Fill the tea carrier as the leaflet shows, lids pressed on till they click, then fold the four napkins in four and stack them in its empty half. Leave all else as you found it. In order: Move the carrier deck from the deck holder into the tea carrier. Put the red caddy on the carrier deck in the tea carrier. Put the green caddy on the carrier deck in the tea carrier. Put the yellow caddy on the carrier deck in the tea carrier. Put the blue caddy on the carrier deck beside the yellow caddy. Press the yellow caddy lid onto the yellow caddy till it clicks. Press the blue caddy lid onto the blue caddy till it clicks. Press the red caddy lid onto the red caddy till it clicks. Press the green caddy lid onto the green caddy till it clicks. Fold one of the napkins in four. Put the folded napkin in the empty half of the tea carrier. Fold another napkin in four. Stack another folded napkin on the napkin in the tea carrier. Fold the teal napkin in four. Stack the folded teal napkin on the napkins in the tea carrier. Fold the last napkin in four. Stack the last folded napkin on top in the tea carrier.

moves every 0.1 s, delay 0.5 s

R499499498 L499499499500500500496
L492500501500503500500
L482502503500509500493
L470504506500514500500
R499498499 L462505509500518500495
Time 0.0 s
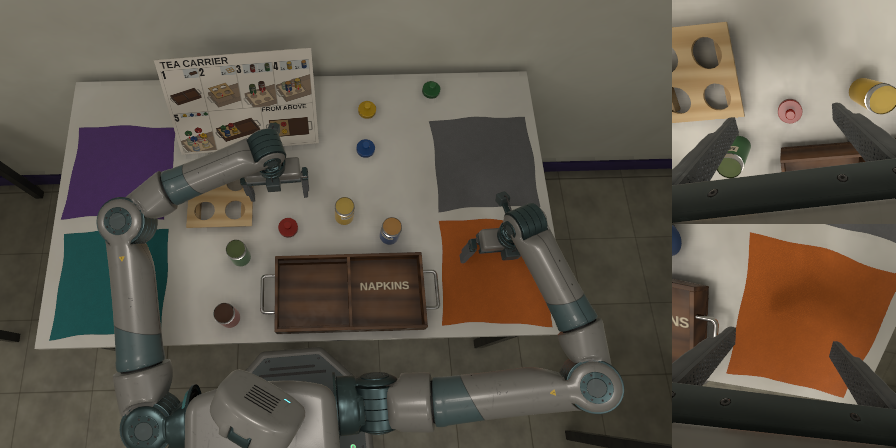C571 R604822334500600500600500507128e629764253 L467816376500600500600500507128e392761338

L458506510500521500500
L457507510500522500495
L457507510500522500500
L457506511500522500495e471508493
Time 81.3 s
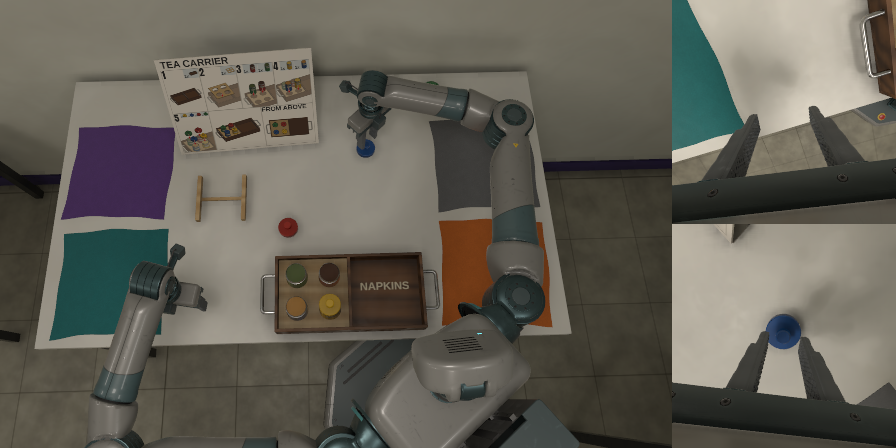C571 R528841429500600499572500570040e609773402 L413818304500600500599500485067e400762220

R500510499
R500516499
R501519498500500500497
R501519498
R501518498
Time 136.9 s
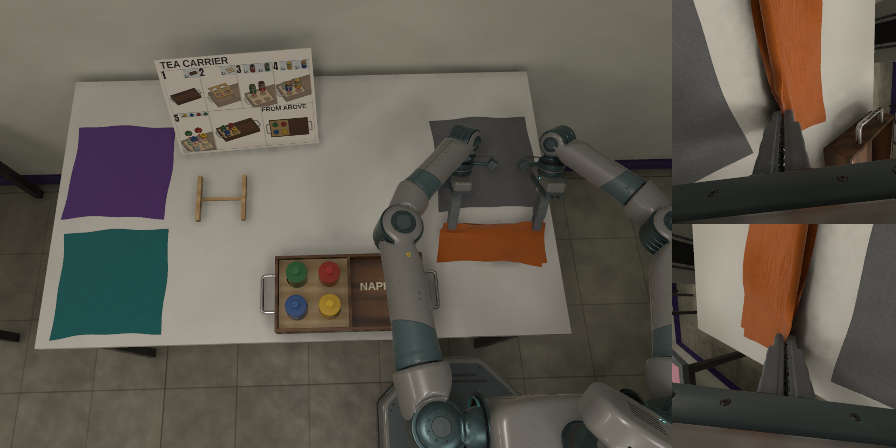C571 R649852363498577436502564577002e697782337 L588852364499577436498436423003e541782338

R500495494 L499495494
R500496495500500500510 L500497495500500500510
R500495494 L500495494
R500497495 L500497495
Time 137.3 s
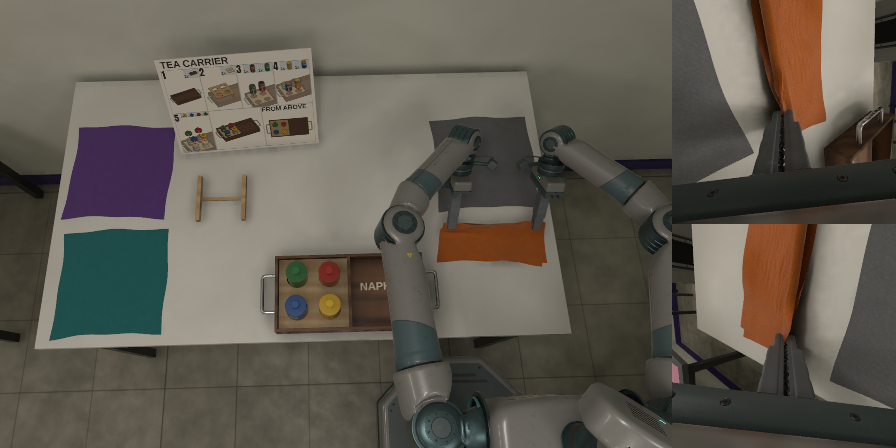C571 R649852363498577436502564577002e697782337 L588852364499577436498436423003e541783338

hold
R500496496
hold
hold
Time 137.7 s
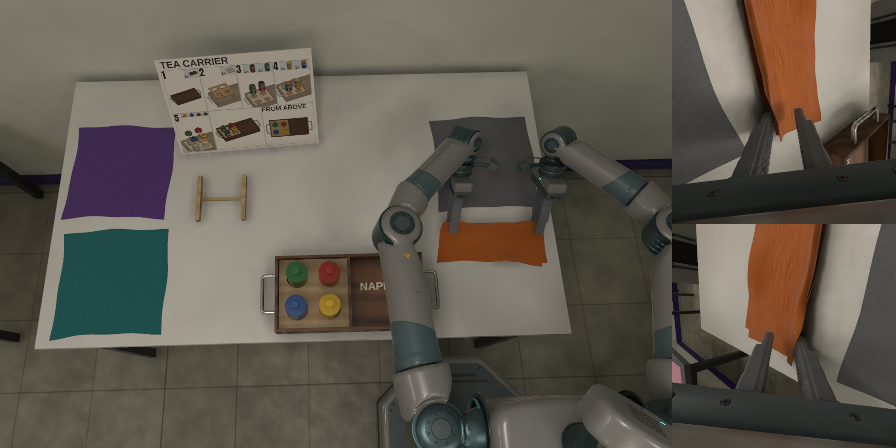C571 R649850362499577436502564577029e698781337 L588850363499577436498436423029e540782338

hold
hold
R499498504 L500497504
R500496510 L500495510
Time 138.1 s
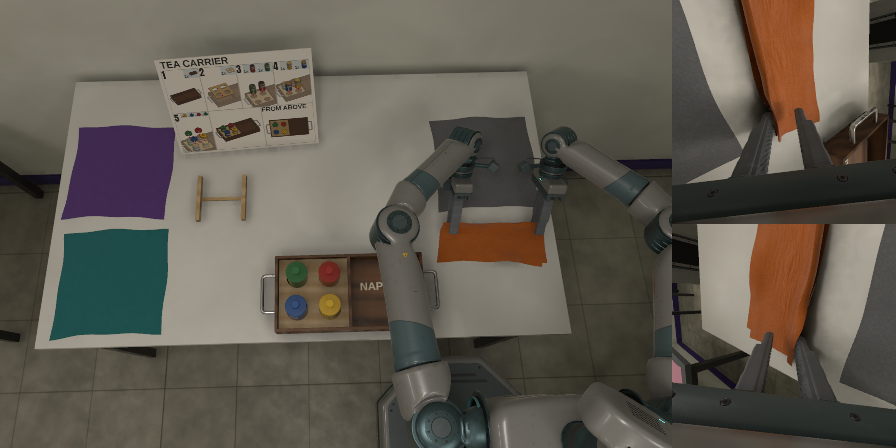C571 R649849361498577436502564577029e700781336 L588850362499577436498436423030e538782338

R500494515 L500493515
R500492517501500500500 L500492517501500500500
R500486518504500500500 L500487518505500500500
R500480518509500500500 L500480518509500500500
R500473517513500500500 L500473517514500500500e493472502
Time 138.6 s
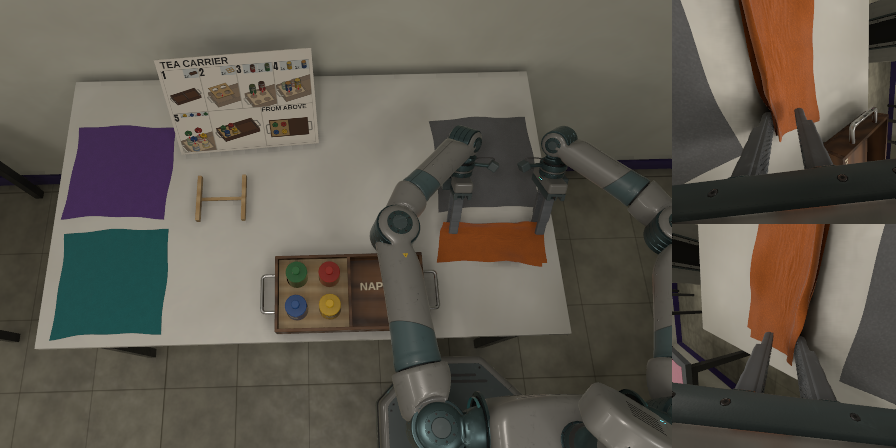C571 R649849361498577436502564577029e700781336 L588849363499576436498436424030e538781338

R500470516516500500500 L500469515516500500500
R500469514517500500500 L500469514517500500500
R500473513516500500500 L500473512515500500500
R500480508 L500480508511500500500
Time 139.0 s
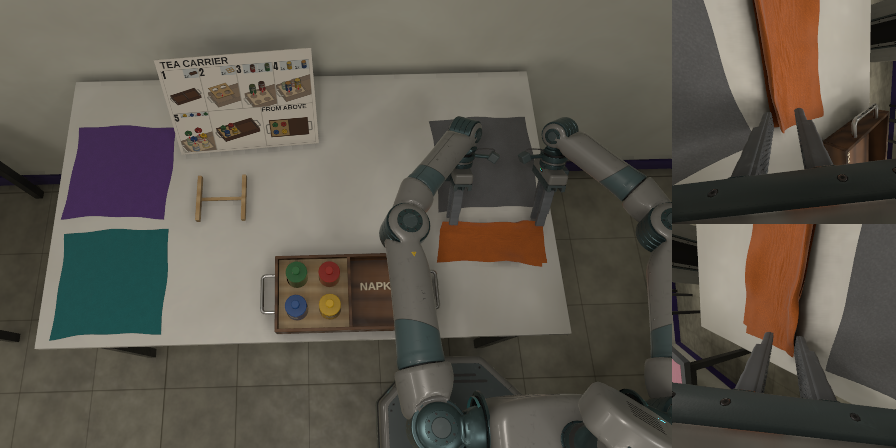C571 R649846368498578437502563578029e695780338 L588847369499578437498437422030e544781339

R500488505506500500500
R500495501e497494501 L500495501
hold
hold
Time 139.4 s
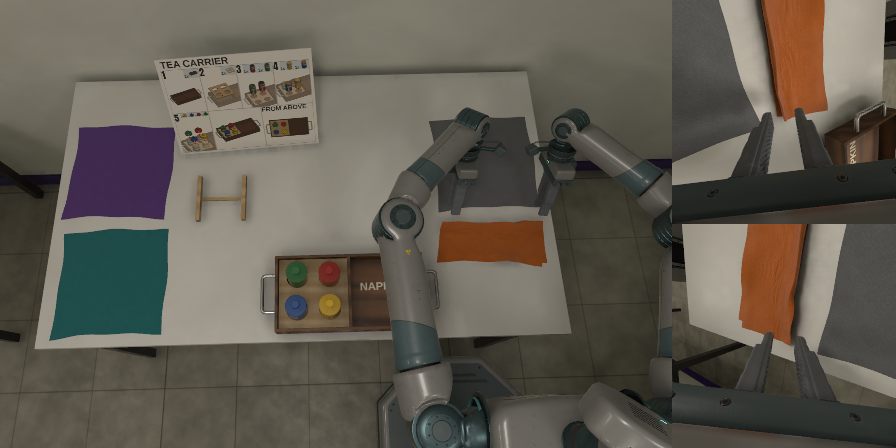C571 R649837373499587451502549587029e699771337 L588837374499587451498451413030e539771338

hold
hold
hold
hold
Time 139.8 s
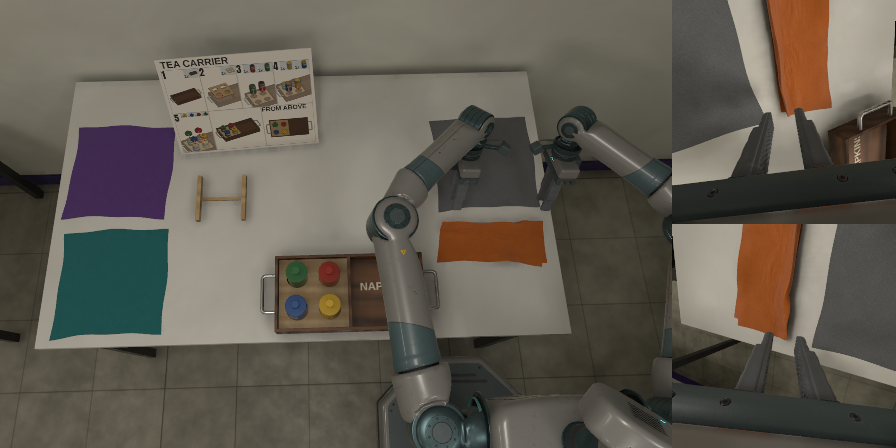C571 R649834375499591458502542591029e703767336 L588834376499591458498458409030e535766338

R498503488504500500500 L499503489504500500500
R496507476509501499503 L497507478509501499503e469495494
R495510463514501499500 L496511466514501499500
R493512455517501499500 L495512458517501499500
R492514449519501500500 L495514452519501499500
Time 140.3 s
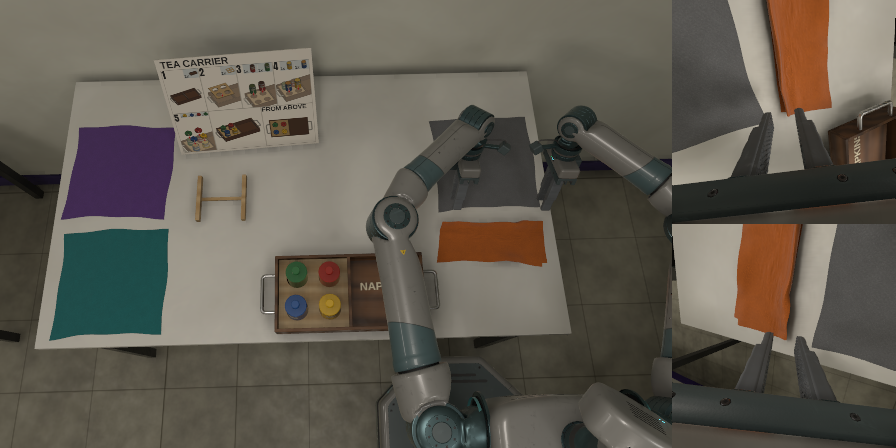C571 R649834375499591458502542591029e703766336 L588834376499591458498458409030e535766338

R491516445520501500500e537496483 L495516449520501499500
R491518445520501500500e531497485 L495518449520501499500
R491520447519501501500e521499489 L495520451519501498500
R493523458514501501500 L496523461514501498500
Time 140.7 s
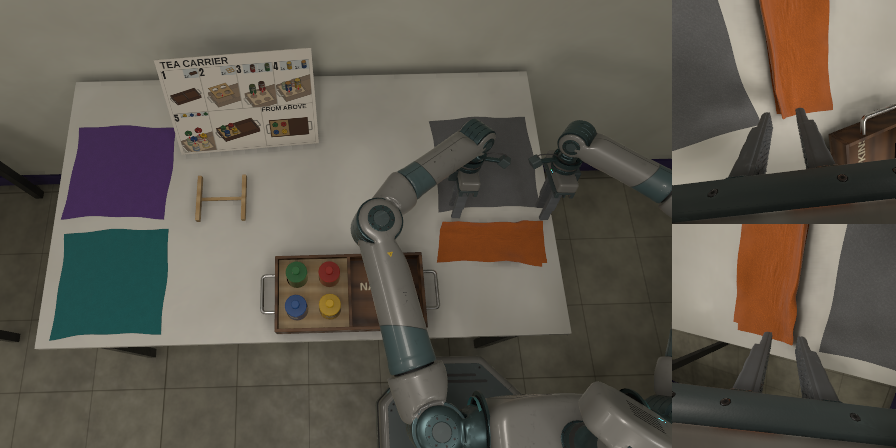C571 R648836368500594467503533594032e710765333 L587837369498595467497467406033e527765336

R495526474508500501500 L498526475508501498500
R498525487 L499525488
R500521495501500500500 L500521495501500500500
R500514498 L500514498
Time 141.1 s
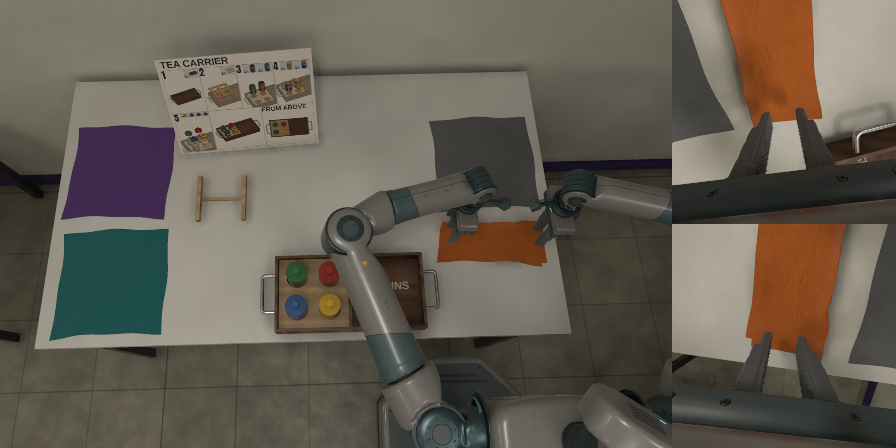C571 R645842351501599490504510599032e722763328 L586842354498599490496490401033e510762330

R500509498 L500510498
R500506498 L500506498
hold
hold
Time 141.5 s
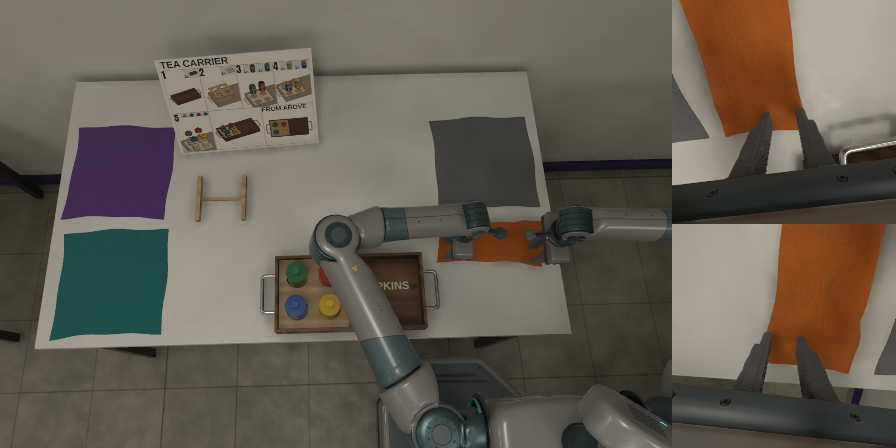C571 R644850343500600500505500600032e725766326 L585850346500600500495500400033e504765327

hold
R500499499500500500494 L500499499500500500494
hold
L500500500
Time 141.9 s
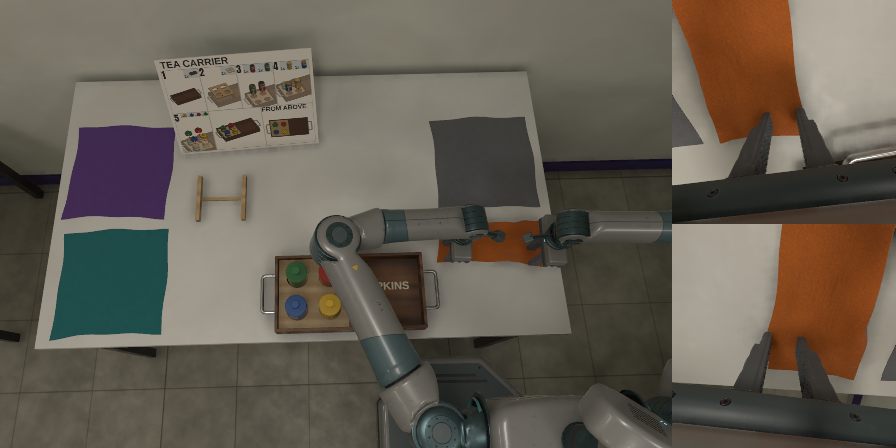C571 R644853343500600500505500600032e725768327 L585854346500600500495500400033e504768327

R500500499
R500500499500500500494 L500500499500500500493
L500500499
R500500500500500500492 L500500499500500500493
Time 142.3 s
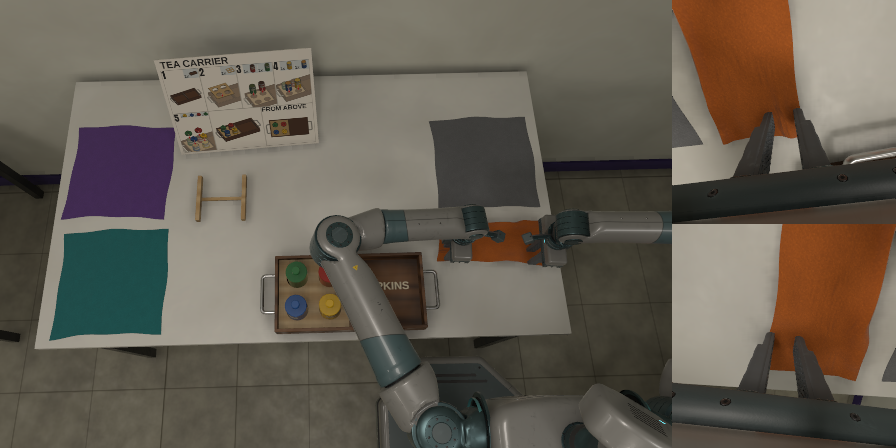C571 R644854343500600500505500600027e725768327 L585854346500600500495500400027e504768327

hold
R500500500500500500495 L500500499500500500495
hold
R500500499500500500495 L500501500500500500495
R500500499500500500495
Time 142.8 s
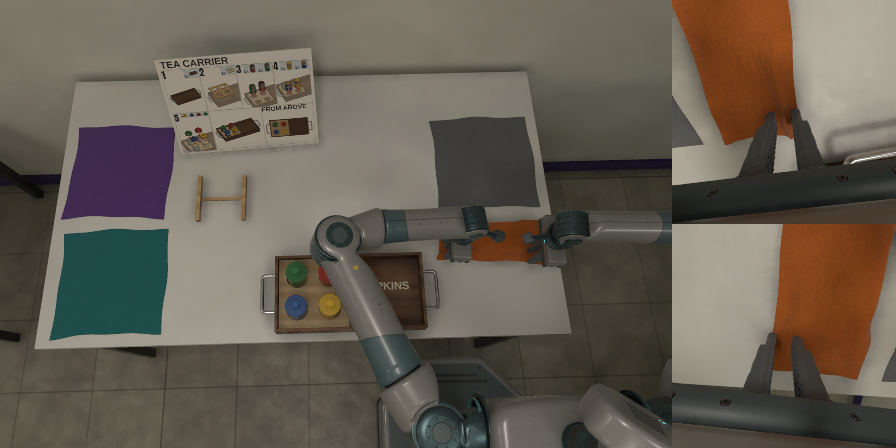C571 R644854343500600500505500600021e725768327 L585854346500600500495500400020e504768328

hold
hold
hold
hold
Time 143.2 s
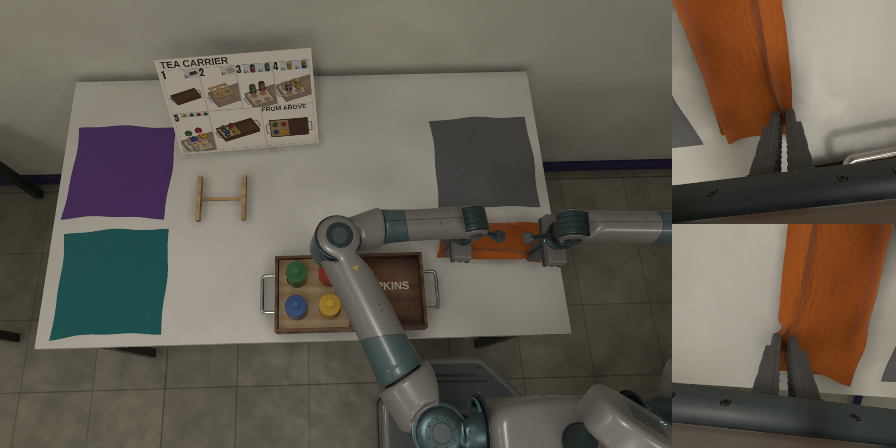C571 R644854343500600500505500600009e725768327 L585854346500600500495500400007e504768328

R500495501 L499495501
R500490502 L500490502
R500485504 L500485504
R501483505 L500482505e501487500
R500482505 L500481505
R500481505 L500481505
R500481505 L500481504
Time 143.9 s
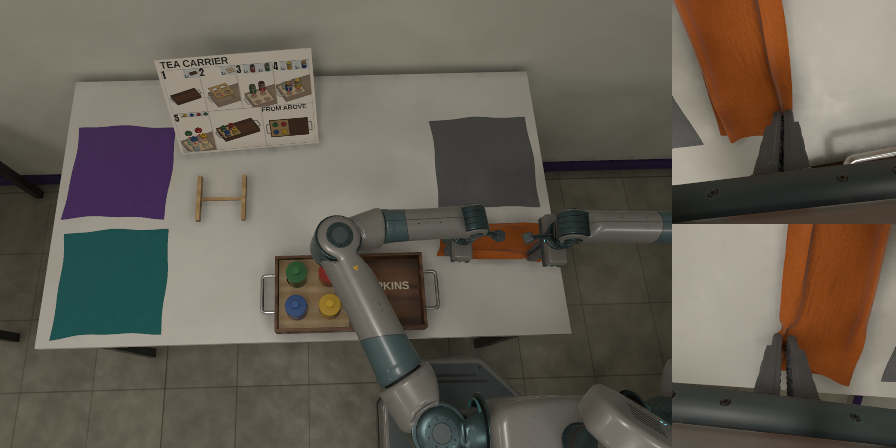C571 R644853343500600500505500600007e725768327 L585854346500600500495500400002e504768328

R500482504 L500483504
R500488503 L500487503
R500493501
hold
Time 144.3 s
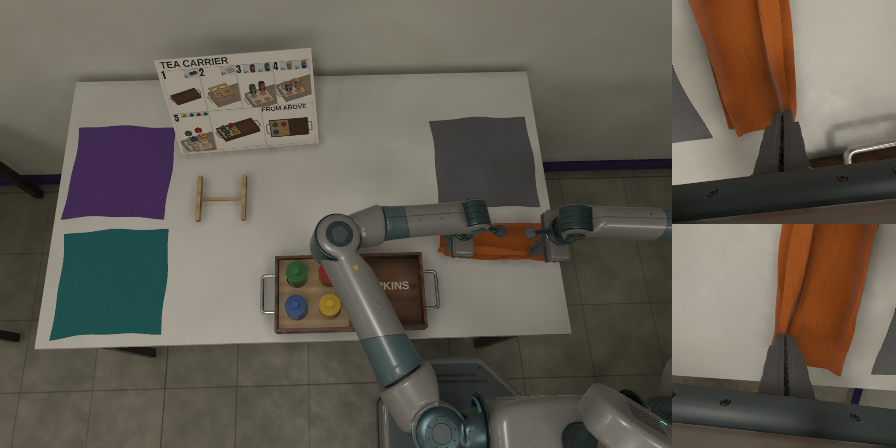C571 R644849345500600500505500600002e726766326 L585849348500600500496500400002e504765327

hold
hold
hold
R500490500 L500490500
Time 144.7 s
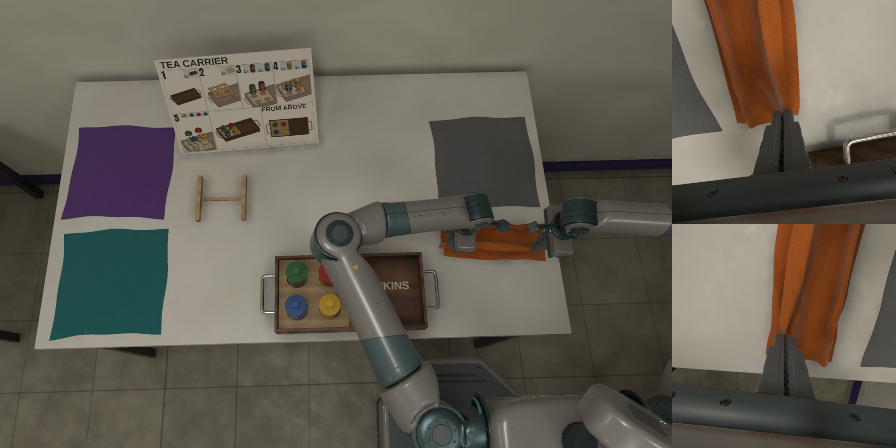C571 R644843346500600500505500600002e726763326 L585843350500600500495500400002e504761327

R500481500e499487499 L500481500
R500471501 L500471501
R500466501 L500466500
R500463500 L500463499
R500462498 L500462498
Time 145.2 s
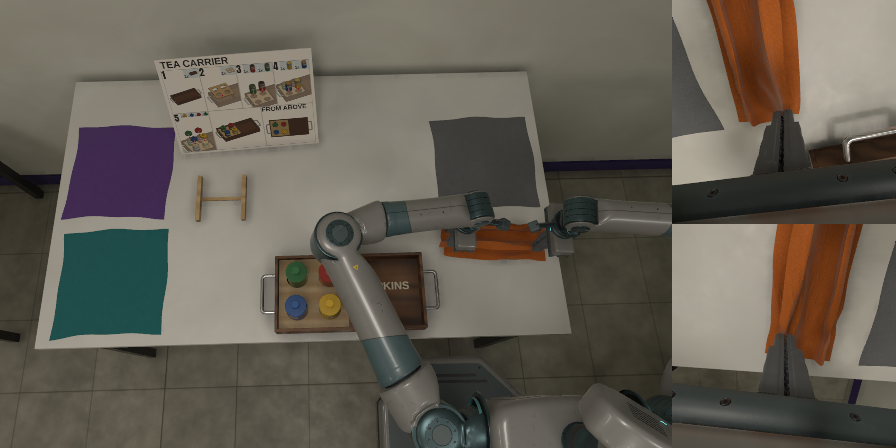C571 R644843346500600500505500600002e726762326 L585843350500600500495500400002e504761327

R500462495 L500462495e501478496
R500462492 L499462492e500477495
R500463488 L499463489
R500463486 L499464486
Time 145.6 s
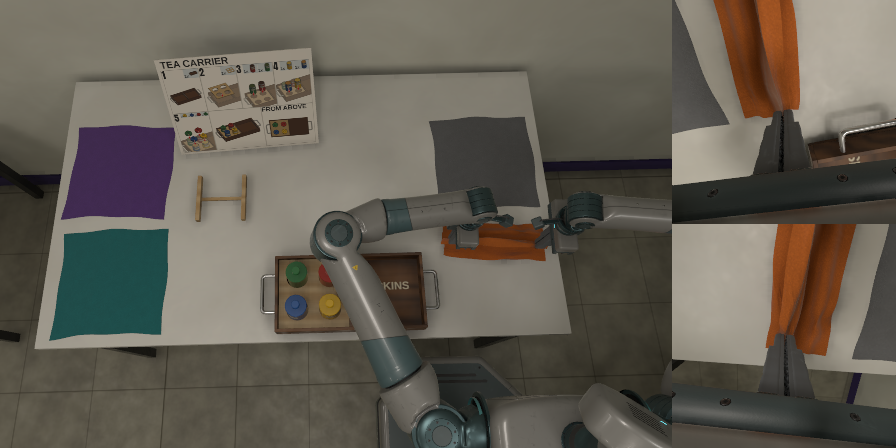C571 R644835347500600500505500600002e726757325 L585835350500600500495500400002e504757327

R499465484 L499465484
R500466482 L499465482
R499466480e501479493 L499466480
R499467479e500477492 L499467479
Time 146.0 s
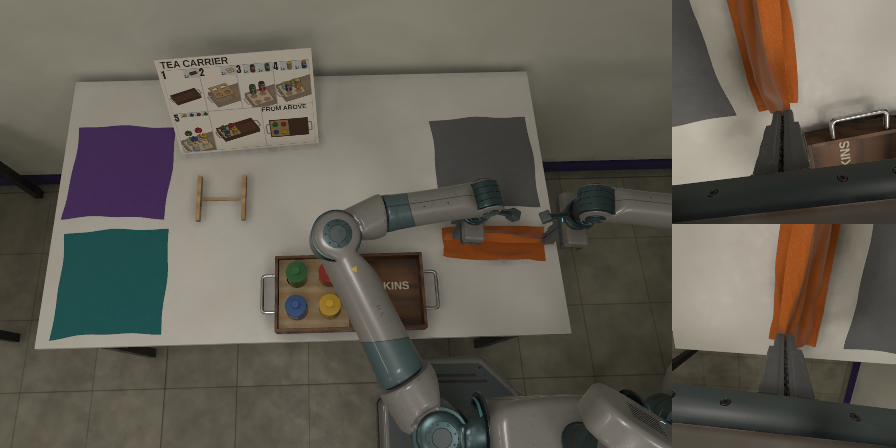C571 R644824346500600500505500600002e726751324 L585823350500600500495500400002e504750325

R499467479e500478492 L499467479
R499467479 L499467479
R500467479 L499467478
R500467479 L499467478e498479490
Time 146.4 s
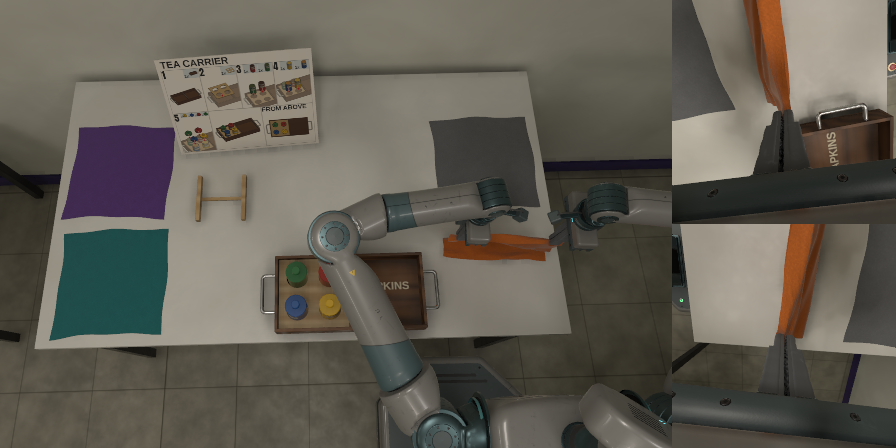C571 R644812342500600500505500600002e727745322 L585812345500600500495500400002e503744323

R499467478 L499468479
R499468478 L499467479
R499469479 L499469479
R499472481 L499472481
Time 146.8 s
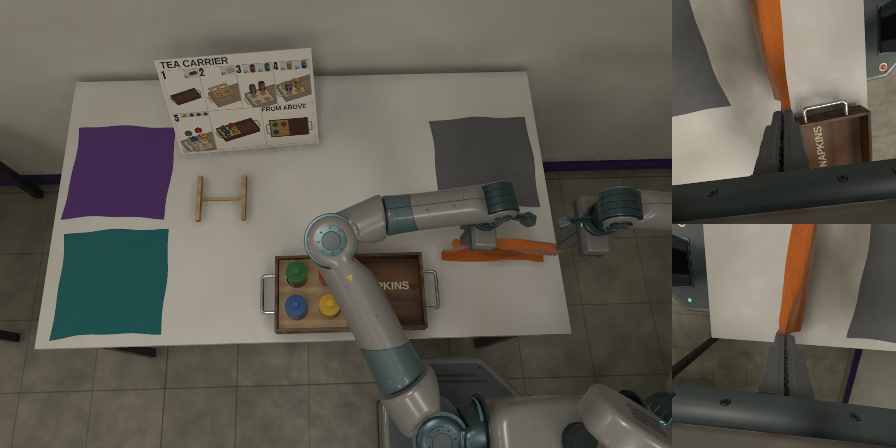C571 R643802335500600500505500600002e727737319 L584802339500600500495500400002e502737320

R500480486 L499480487
L500489492
R500495497
hold
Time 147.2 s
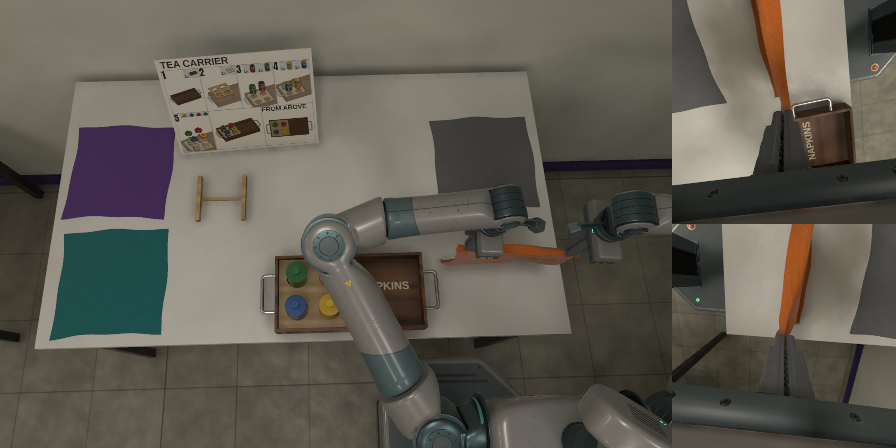C571 R643791329500600500505500600002e727731316 L584791332500600500495500400002e501731317

hold
hold
hold
hold
